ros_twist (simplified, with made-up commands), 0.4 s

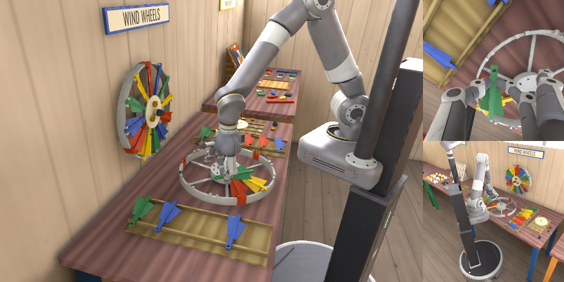R 307 381 928, 4 -1 -100, 93 -38 4, 7, tips 0 -17 175, 30 102 174, 0 14 178, -30 95 176. Base. Camera -291 1059 1520, 63 -63 -46, -70 -71 2

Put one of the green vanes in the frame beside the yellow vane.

twist: {linear: {x: 0.035, y: -0.240, z: -0.002}, angular: {x: -0.05, y: 0.00, z: -0.97}}
gripper: {position: 0.000}
thumb: {thumb_x: 0.000, thumb_y: 0.000, thumb_z: 0.000}
index: {index_x: 0.000, index_y: 0.000, index_z: 0.000}
middle: {middle_x: 0.000, middle_y: 0.000, middle_z: 0.000}
ring: {ring_x: 0.000, ring_y: 0.000, ring_z: 0.000}
cmd_vel: {linear: {x: 0.000, y: 0.000}, angular: {z: 0.000}}
